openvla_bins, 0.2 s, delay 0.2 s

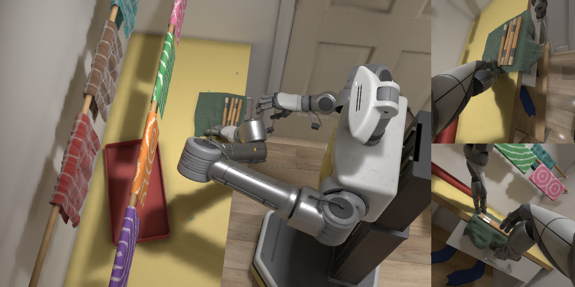R 190 -111 1931, -57 30 76, -81 -39 -44, 50, tips 13 18 134, 24 84 136, 7 84 136, -11 84 131. L 54 26 1886, -9 68 72, 59 62 -51, 40, tips 30 -105 101, 29 -157 102, 5 -165 111, -19 -156 105. Base. Camera 2441, 0 -47 -88

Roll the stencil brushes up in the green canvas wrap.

128 128 128 128 128 128 124 128 128 128 128 128 128 128 128 128 128 128 128 127 124 123 128 129 130 99 128 128 128 128 128 128 127 125 125 128 128 128 128 128 128
